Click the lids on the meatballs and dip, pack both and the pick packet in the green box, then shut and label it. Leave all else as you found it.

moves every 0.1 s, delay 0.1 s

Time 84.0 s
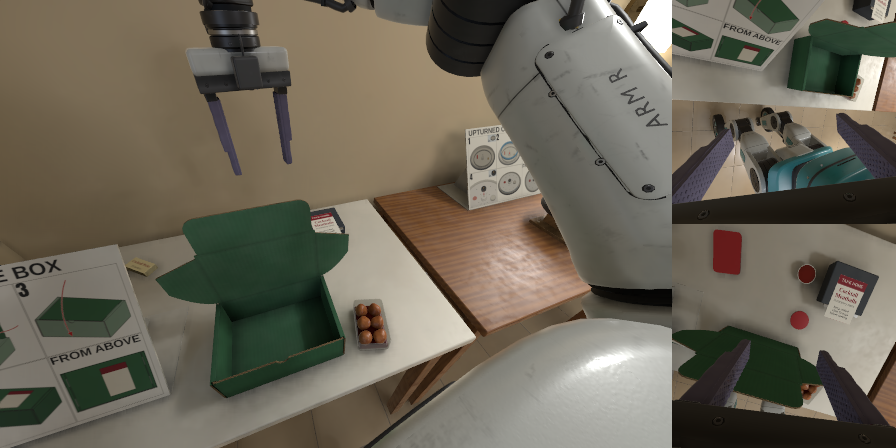C540 R466548349500600500587500549083e531494312 L406554253546586524568449553128e377536173 E471540

L511496509497506507500e497483520
L509497507497506508500e499480518
L507496505497505508500e501478516
L505496504497504509500e502478514
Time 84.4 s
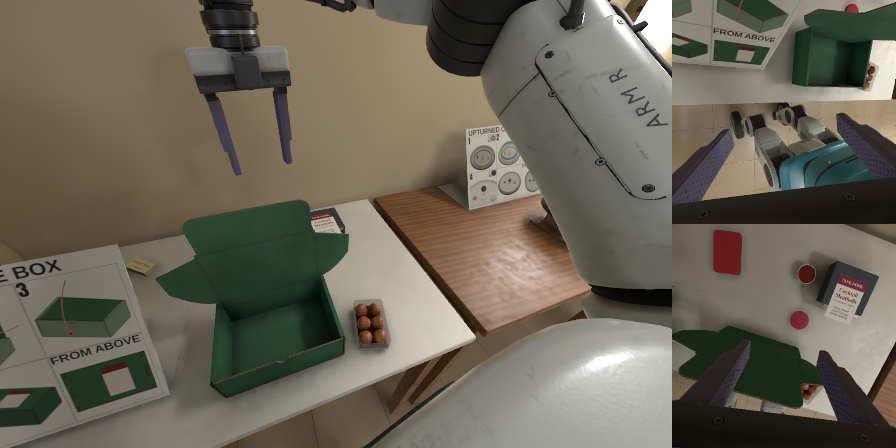C540 R466548349500600500587500549083e531494312 L411553257538591515578460548128e375529182 E471540

L503495503497503509500e503479512
L501495502496502509500e504478510
L499495501496501509500e505478508
L498495500497501509500e505481506
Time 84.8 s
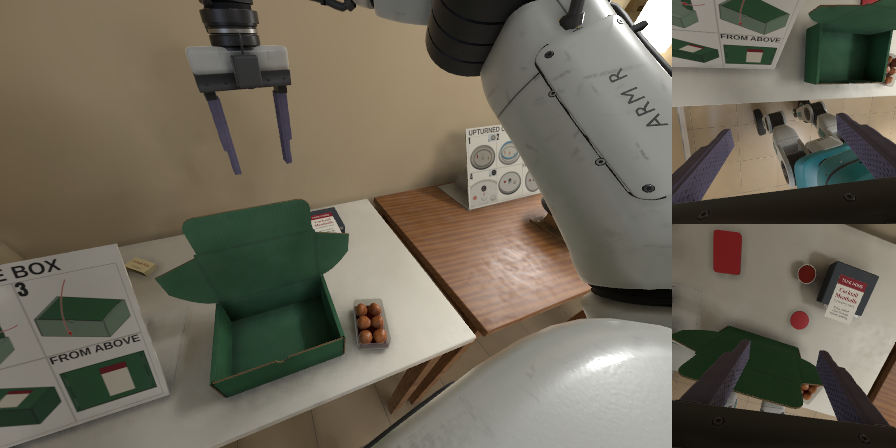C540 R466547349500600500587500549083e531494312 L412551258526596508585474546128e376519188 E471540

L497495499498500508500e506482504
L497495499498500508500e507481502
L496495499498500508500e507482502
L496495498498499507500e506485501
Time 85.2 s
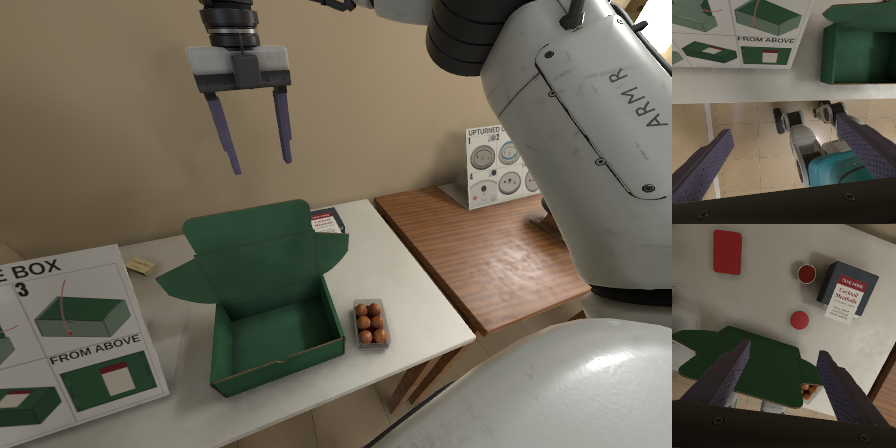C540 R466548349500600500587500549083e531494312 L411549258513599504588487546128e379510190 E471540

L496496498498499506500e506487500
L496496498499499505500e505490500
L497496499499499504500e504492500
L498497499499499503500e504492500
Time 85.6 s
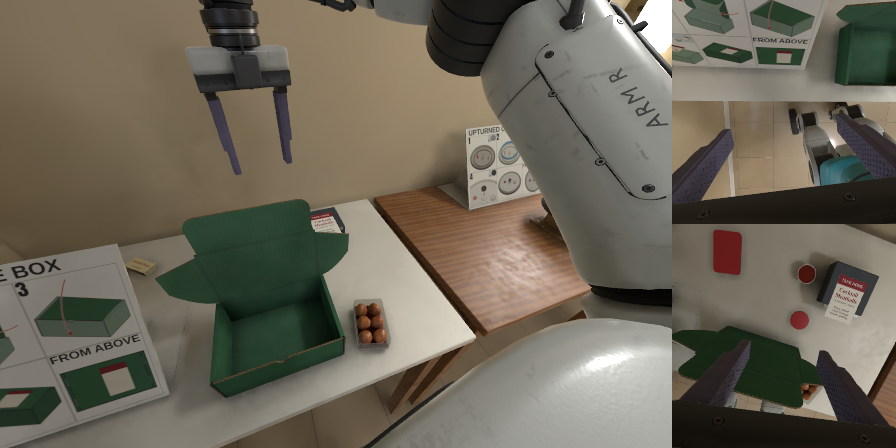C540 R466548349500600500587500549083e531494312 L409547257503600501588496548128e381505190 E471540

L498498499499499502500e503495499
Le501498499
hold
hold
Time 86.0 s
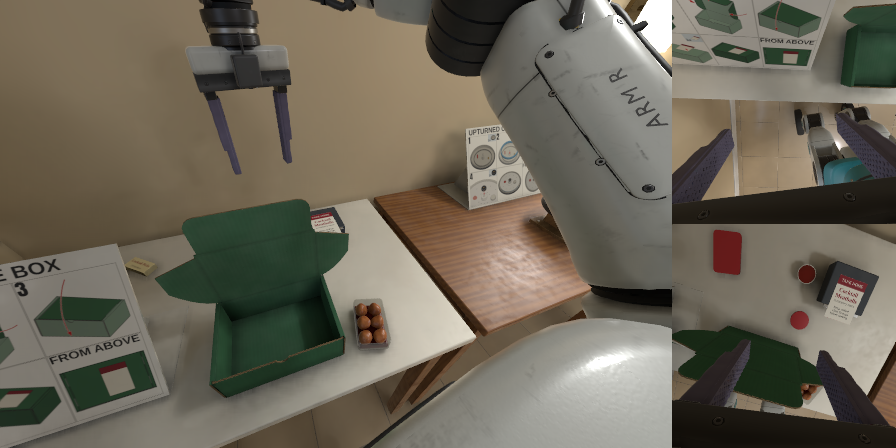C540 R466547349500600500587500549083e531494312 L408545257500600500587500549128e383502190 E471540

hold
hold
R501505500500509500500
R502510501499518500500
R503515502498526501500
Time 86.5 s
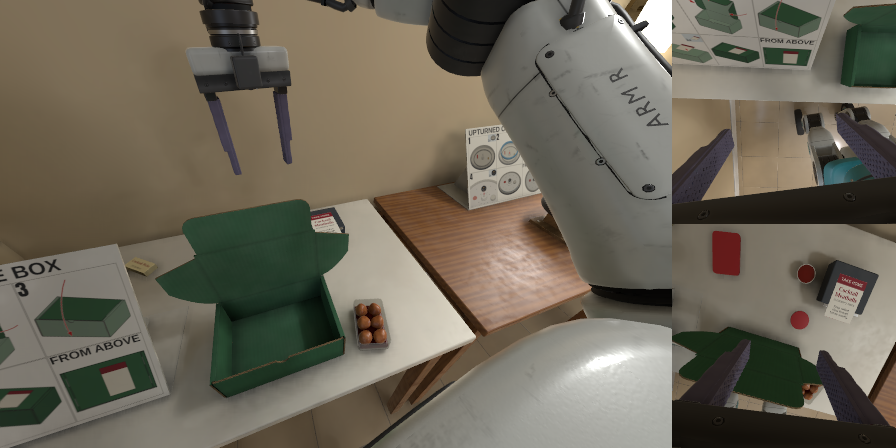C540 R467548348500600500590500544083e531494312 L408546257500600500587500549128e383502190 E471540

R504519502498532501500
R504520501498535500500
R504520501498536500500
R504520502498536500500
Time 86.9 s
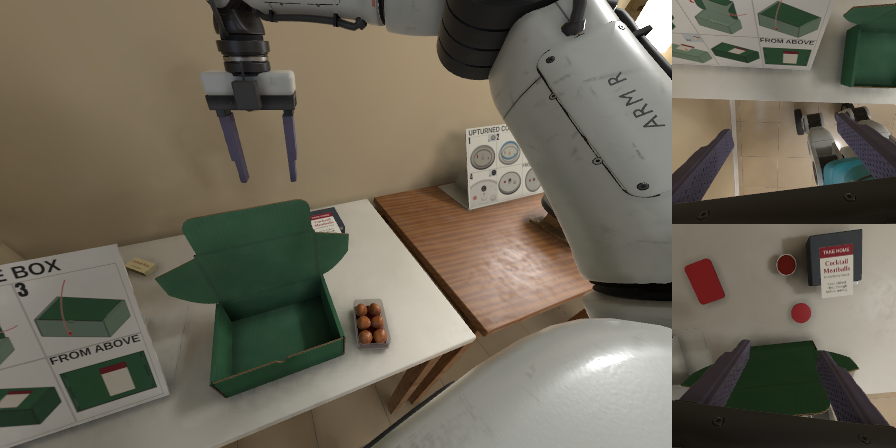C540 R468556349499600498600501500083e534495314 L408546257500600500587500549128e383502190 E471540

R504520502498536500500e509505506
R504520502498536500500e511510510
R504520501498535500500
R504520502497535500500
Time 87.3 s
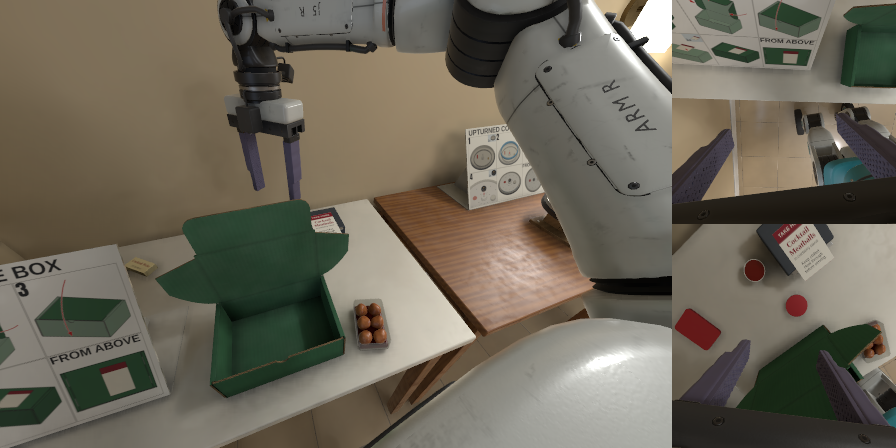C540 R470565350497600496585500448083e538498317 L408546257500600500587500549128e383502190 E471540

R503520501497536500500e507509507
R504520502497536499500
R504520502497536499500e506509507
R504520502497536499500e507510508
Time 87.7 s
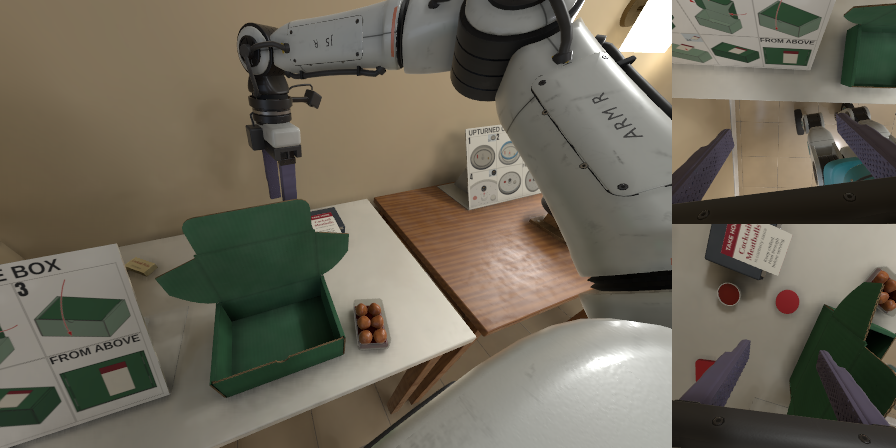C540 R471573351495600493546496411083e541501320 L408546257500600500587500549128e383502190 E471540

R504520502496535499500
R504520501496535498500e506511506
R504520501496536498500
R504520501496536498500
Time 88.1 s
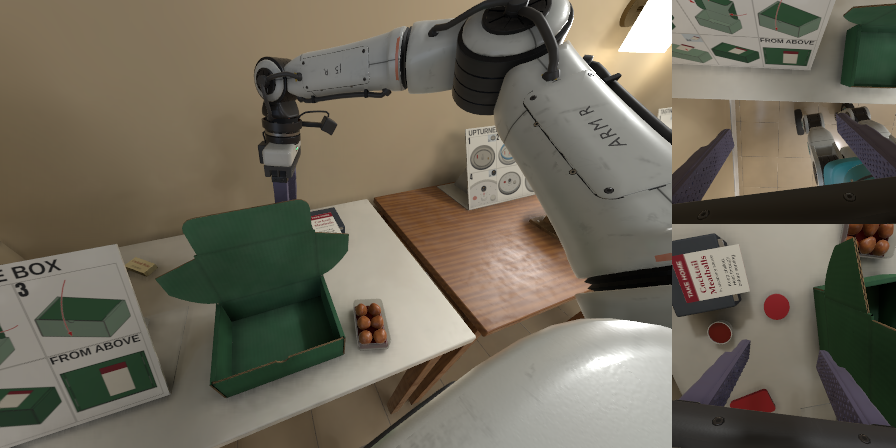C540 R473583351493599491494491401083e544506323 L408546257500600500587500549128e383502190 E471540

R504520502496535498500e505510506
R504520502496535497500e505512506
R504520502496535497500e505513506
R504520502496536497500e505512505
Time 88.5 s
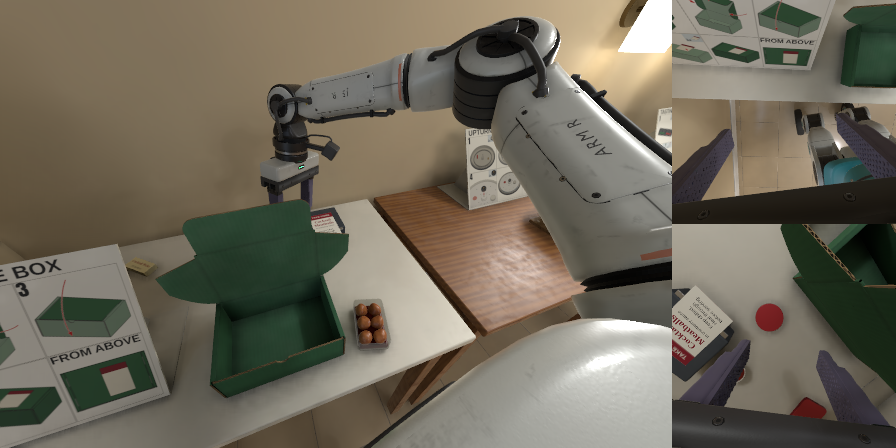C540 R475592352492599489444486419083e546510325 L408546257500600500587500549128e383502190 E471540

R504520502495536497500e504510504
R504520501495535497500e505512505
R504520502495535497500e504512505
R504520502495535496500e502510503
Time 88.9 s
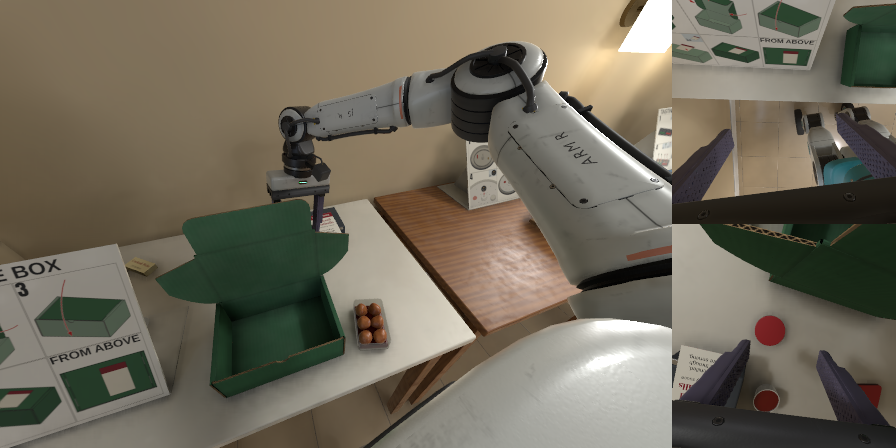C540 R477600353490599487409485460083e548515327 L408546257500600500587500549128e383502190 E471540

R504520502495535496500e503513504
R504520501495535496500e503512504
R504520501495535496500e502510503
R504519502495534496500e502513504
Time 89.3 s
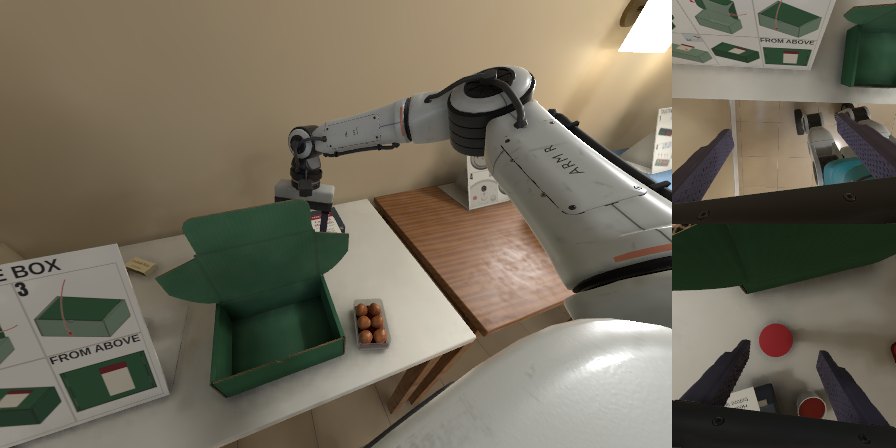C540 R479609354488598485401490513083e549520329 L408546257500600500587500549128e383502190 E471540

R504518502495531496500e503512503
R503514502496524497500e501508502
R502510500497517498500
R500504500498509499500
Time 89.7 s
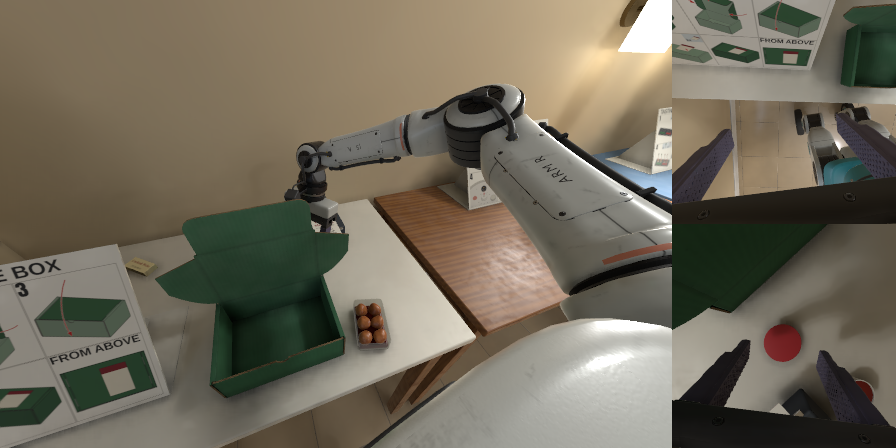C540 R480617354487598483417498556083e550525330 L408546257500600500587500549128e383502190 E471540

hold
hold
R500500500
R500502500
R499509499
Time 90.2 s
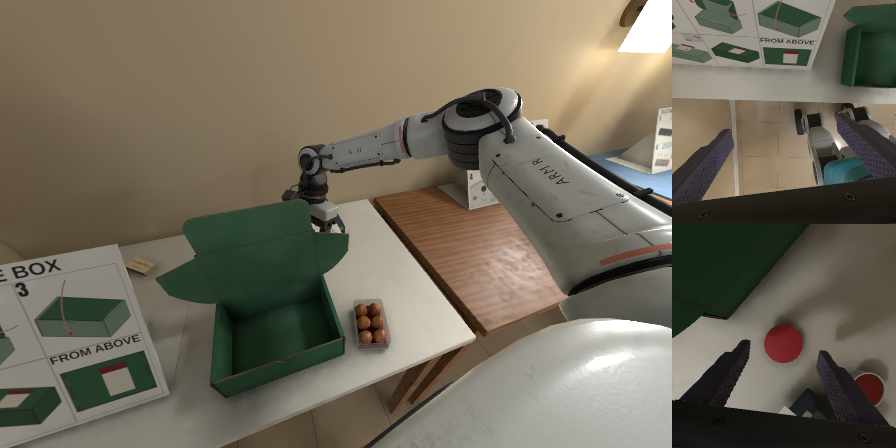C540 R480618354486597483422500562083e550526330 L408546257500600500587500549128e383502190 E471540

R498518497
R498522496
R497521496
R497519497
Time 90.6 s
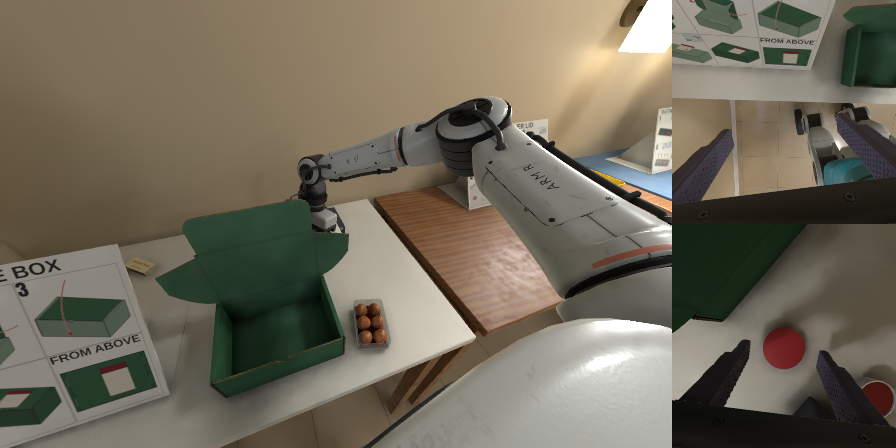C540 R479624353486598483422500562083e548529331 L408546257500600500587500549128e383502190 E471540

R498516497
R499510498
hold
hold
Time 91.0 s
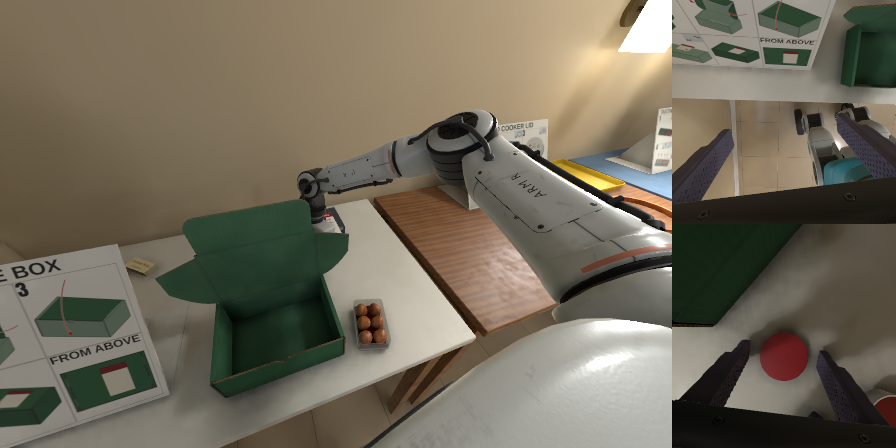C540 R479631352486597482422500562083e547532331 L408546257500600500587500549128e383502190 E471540

hold
R500500500500500500460
R500500500500500500460
R500500500500500500460
hold
R500500500500500500460
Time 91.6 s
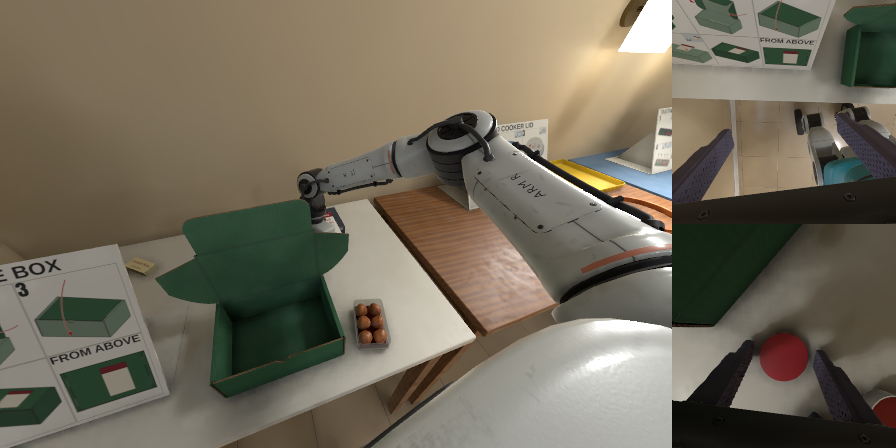C540 R478631352486598483422500562064e547532331 L408546257500600500587500549128e383502190 E471540

R500500500500500500460
R500500500500500500490
R500500500500500500490
R500500500500500500490
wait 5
R501486502
R502471504
R502461505500502500500
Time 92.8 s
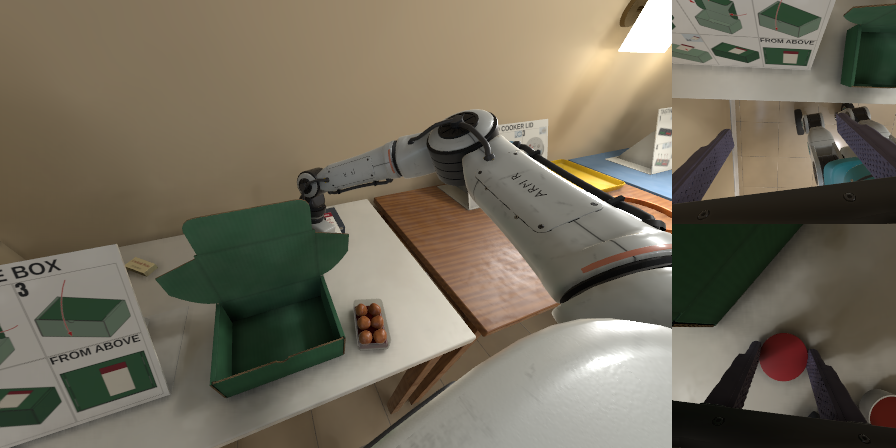C540 R479629352486598483422500562057e547531331 L408546257500600500587500549128e383502190 E471540

R502459506500505499500
R502459516500514499500
R505462527500525499500
R513469536500530500500e513492499
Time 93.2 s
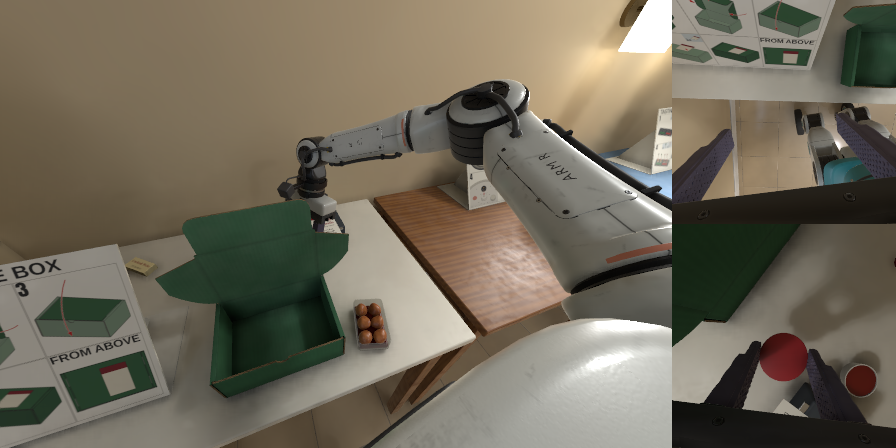C540 R479612357485598485429500570057e551522330 L408546257500600500587500549128e383502190 E471540

R520477538500530500500
R520486532500523501500
R514491523500515500500
R506496512500508500500
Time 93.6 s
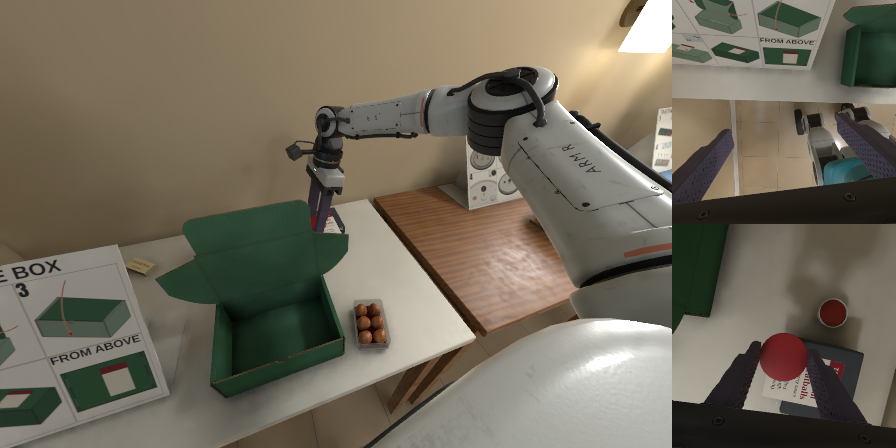C540 R486601372479598492463500593057e556520329 L408546257500600500587500549128e383502190 E471540

hold
hold
hold
R500500500 B500500501
B504500511
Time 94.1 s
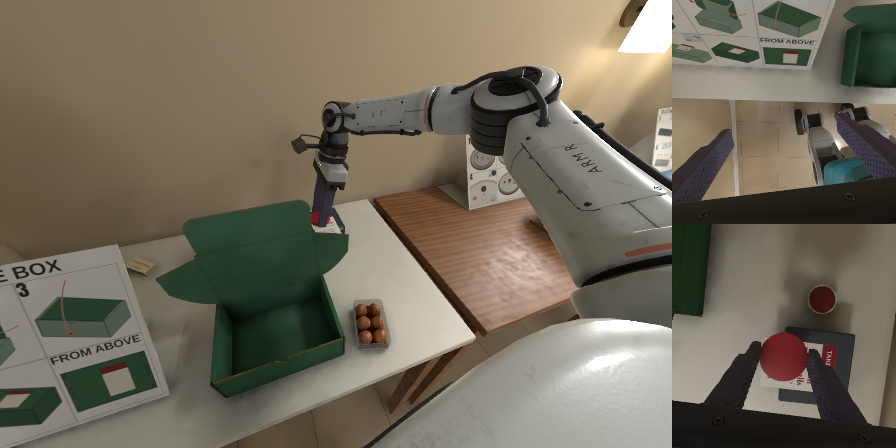C540 R488600375479598493470500595057e556520329 L408546257500600500587500549128e383502190 E471540

B511500528
L499501500 B518501544
R497501500 L498501500 B521501553
B520501551
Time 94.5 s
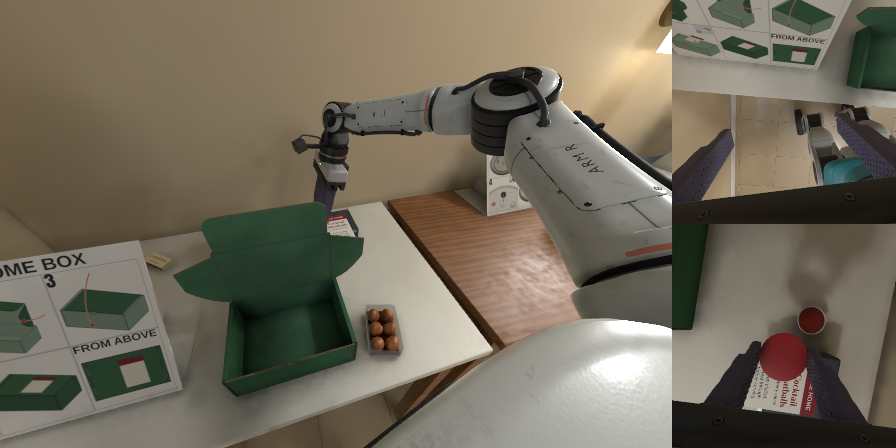C540 R488600375479597493470500595057e556520329 L408546257500600500587500549128e382502190 E471540

L500500499 B515500540
B508500522
R502499500
R503499500 L502499500
